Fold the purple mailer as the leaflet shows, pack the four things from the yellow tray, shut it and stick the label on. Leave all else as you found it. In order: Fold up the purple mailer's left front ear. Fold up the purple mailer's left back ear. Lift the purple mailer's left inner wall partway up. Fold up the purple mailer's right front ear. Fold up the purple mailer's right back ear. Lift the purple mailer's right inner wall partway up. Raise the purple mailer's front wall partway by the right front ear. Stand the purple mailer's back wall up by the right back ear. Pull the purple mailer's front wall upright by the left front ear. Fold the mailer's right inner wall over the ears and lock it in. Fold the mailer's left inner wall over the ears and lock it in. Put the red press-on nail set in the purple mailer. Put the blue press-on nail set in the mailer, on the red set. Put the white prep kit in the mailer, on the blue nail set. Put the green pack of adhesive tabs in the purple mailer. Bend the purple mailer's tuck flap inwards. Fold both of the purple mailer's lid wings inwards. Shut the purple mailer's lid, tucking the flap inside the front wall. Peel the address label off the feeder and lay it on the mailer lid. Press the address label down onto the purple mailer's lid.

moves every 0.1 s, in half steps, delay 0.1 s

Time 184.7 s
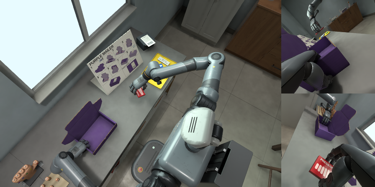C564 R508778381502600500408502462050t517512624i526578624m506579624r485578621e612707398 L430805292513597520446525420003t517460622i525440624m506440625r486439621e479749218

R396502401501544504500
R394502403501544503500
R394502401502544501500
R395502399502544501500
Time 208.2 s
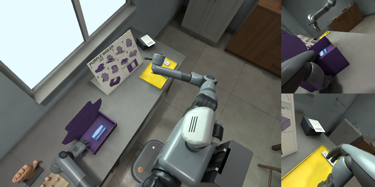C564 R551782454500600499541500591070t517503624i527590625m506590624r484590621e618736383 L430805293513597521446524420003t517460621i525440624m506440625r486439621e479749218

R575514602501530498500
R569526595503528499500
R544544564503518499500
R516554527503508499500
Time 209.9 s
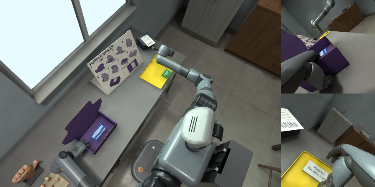C564 R566794474501600500559499581068t517504624i527589625m506589624r484589621e611738386 L430805293513597521446524420003t517460621i525440624m506440625r486439621e479749218

R489552509t500505500i500495500m500495500
R492538504t500505500i500495500m500495500r500495500
R496522501t500505500i500495500m500495500r500495500
Rt500501500i500499500m500500501
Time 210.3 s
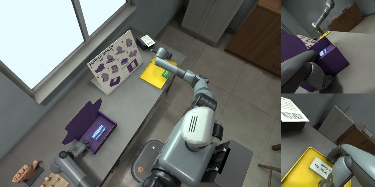C564 R564803475500600499558501581055t517511624i527582625m506582624r484583621e606741385 L430805293513597521446524420003t517460621i525440624m506440625r486439621e479749218

Rt500504500i500498500m500499500
R498500499t500501500m500499500
Rt500502500i500498500
R497504501
R497510501m500499500
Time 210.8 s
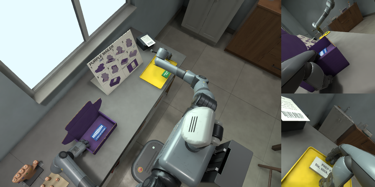C564 R564803475500600499558501581051t517513624i527580625m506581625r484581621e606741385 L430805293513597521446524420003t517460621i525440624m506440625r486439621e479749218

R496512499
R496512499
R497512501
R497500501
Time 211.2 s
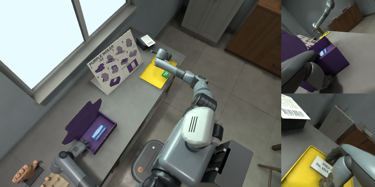C564 R564805475500600500559500581050t517513624i527580625m506580624r484581621e606741385 L430805293513597521446525420003t517460621i525440624m506440625r486439621e479748218

Ri500501500
hold
hold
hold
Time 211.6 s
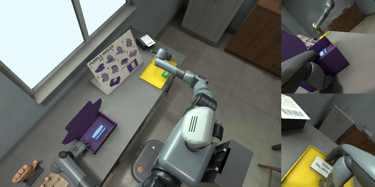C564 R564805475500600499558501581050t517513624i527580625m506580625r484581621e606741385 L430805293513597520446524420003t517460621i525440624m506440625r486439621e479749218

hold
Rt500503500i500497500m500497500r500497500
Rt500505500i500495500m500495500r500495500
Rm500495500
Rt500504500i500495500m500495500r500495500
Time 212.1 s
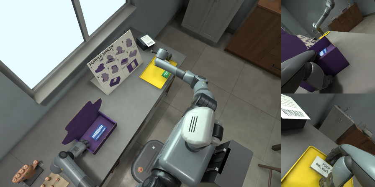C564 R564805475500600499558501581044t517516624i526577625m506577625r485578621e606741385 L430805293513597521446524420003t517460621i525440624m506440625r486439621e479749218

Rt500504500i500495500m500495500r500495500
Rt500504500i500495500m500495500r500495500
Rt500499500i500495500m500498500r500495500
Rt500502500i500499500r500495500
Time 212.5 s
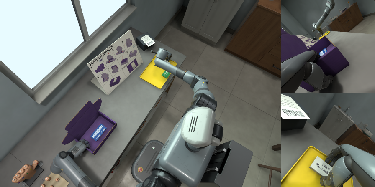C564 R564805475500600499558501581037t517518624i526572625m506572625r485572621e606741385 L430805293513597521446524420003t517460621i525440624m506440625r486439621e479749218

Rt500507499i500498500
Rt501513498i500497499m500498499r500498500
hold
Rt500512498i500494499m500496499r500498499
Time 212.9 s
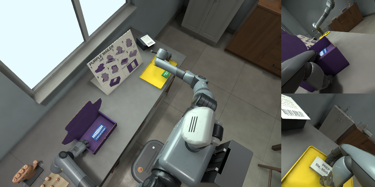C564 R564804475500600499558501581036t517520624i526572625m506572625r485570622e606741385 L430805293513597521446524420003t517460621i525440624m506440625r486439621e479749218

Rr500497499
hold
Rr500498499
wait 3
R496446499
R492394493500498500500r500499500
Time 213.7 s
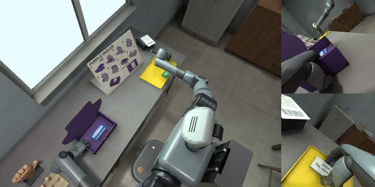C564 R564804475500600499558501581035t517520624i526572625m506571625r485570621e607740385 L430805293513597521446524420003t517460621i525440624m506440625r486439621e479749218

R474388470500490500500
R452416442501482498500e535484497
R433452418501476498500e529496491
R423482404498472499500e520508486
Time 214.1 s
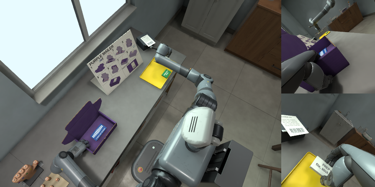C564 R558782467500600501551500586035t517520623i526572625m506572625r485570621e615737385 L430805293513597521446524420003t517460621i525440624m506440625r486439621e479749218

R419498396498470499500e510514482
R417498396498468499500e503516486
R418498394498468499500e495516490
R418500394498470499500e487516494
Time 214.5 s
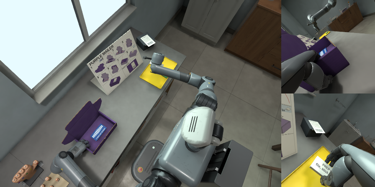C564 R541781444500600500530500595035t517520623i526572625m506572625r485570621e616740382 L430805293513597521446524420003t517460621i525440624m506440625r486439621e479749218

R417500396498470499500e480514497
R417500396498470499500e473516499
R419498396498470499500
R418498398500468500500
